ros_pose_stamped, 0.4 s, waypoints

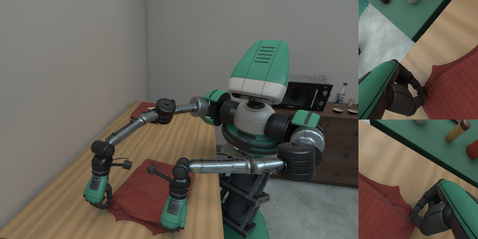R 704 -260 835, -31 -13 -94, 87 35 -34, 0, tips 16 37 123, 17 52 124, 7 45 63, -10 43 56, -22 42 51. L 602 -26 835, -32 -12 -94, -88 -33 34, 0, tips 15 -38 123, 17 -53 124, 7 -45 62, -10 -43 56, -22 -42 51. Base. Camera 939 264 1434, -70 -58 -42, -66 75 4
right_pose: {position: {x: 0.7041, y: -0.2604, z: 0.8345}, orientation: {x: -0.551, y: -0.817, z: 0.142, w: 0.096}}
right_gripper: {position: 0.0000}
right_thumb: {thumb_x: 0.0157, thumb_y: 0.0373, thumb_z: 0.1230}
right_index: {index_x: 0.0168, index_y: 0.0523, index_z: 0.1235}
right_middle: {middle_x: 0.0065, middle_y: 0.0452, middle_z: 0.0628}
right_ring: {ring_x: -0.0100, ring_y: 0.0426, ring_z: 0.0559}
right_little: {little_x: -0.0219, little_y: 0.0419, little_z: 0.0509}
left_pose: {position: {x: 0.6015, y: -0.0261, z: 0.8348}, orientation: {x: 0.810, y: -0.560, z: -0.102, w: 0.142}}
left_gripper: {position: 0.0000}
left_thumb: {thumb_x: 0.0154, thumb_y: -0.0384, thumb_z: 0.1225}
left_index: {index_x: 0.0170, index_y: -0.0531, index_z: 0.1238}
left_middle: {middle_x: 0.0065, middle_y: -0.0449, middle_z: 0.0625}
left_ring: {ring_x: -0.0104, ring_y: -0.0426, ring_z: 0.0556}
left_little: {little_x: -0.0220, little_y: -0.0419, little_z: 0.0506}
base: {forward: 0.0000, left: 0.0000, turn_left: 0.000}

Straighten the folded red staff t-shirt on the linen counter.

right_pose: {position: {x: 0.7038, y: -0.2613, z: 0.8333}, orientation: {x: -0.551, y: -0.816, z: 0.144, w: 0.096}}
right_thumb: {thumb_x: 0.0166, thumb_y: 0.0444, thumb_z: 0.1207}
right_index: {index_x: 0.0177, index_y: 0.0466, index_z: 0.1214}
right_middle: {middle_x: 0.0065, middle_y: 0.0451, middle_z: 0.0626}
right_ring: {ring_x: -0.0101, ring_y: 0.0427, ring_z: 0.0557}
right_little: {little_x: -0.0213, little_y: 0.0415, little_z: 0.0509}
left_pose: {position: {x: 0.6017, y: -0.0267, z: 0.8324}, orientation: {x: 0.810, y: -0.560, z: -0.102, w: 0.142}}
left_thumb: {thumb_x: 0.0157, thumb_y: -0.0445, thumb_z: 0.1204}
left_index: {index_x: 0.0178, index_y: -0.0476, index_z: 0.1217}
left_middle: {middle_x: 0.0065, middle_y: -0.0444, middle_z: 0.0632}
left_ring: {ring_x: -0.0106, ring_y: -0.0426, ring_z: 0.0556}
left_little: {little_x: -0.0212, little_y: -0.0411, little_z: 0.0512}
base: {forward: -0.0001, left: 0.0000, turn_left: 0.000}
